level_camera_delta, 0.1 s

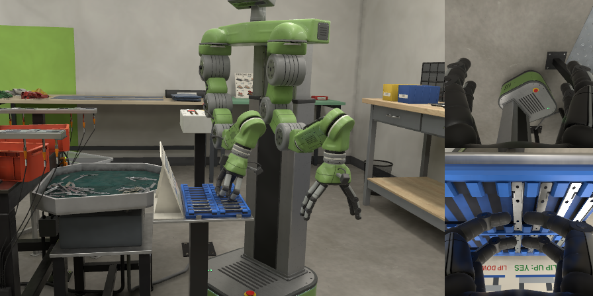R 10 413 1330, -34 94 -6, 17 0 -98, 14, tips 19 -17 131, 18 13 131, -18 11 130, -18 -11 130. L 315 400 1163, 0 100 0, -99 0 -10, 126, tips 18 74 147, 18 -74 147, -18 -74 147, -18 74 147. Base. Camera 514, 0 18 98, 100 -2 0

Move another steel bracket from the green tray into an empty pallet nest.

R494487510500500500511t500496500i500507499m500509500r500491500 L500500500 B500500500
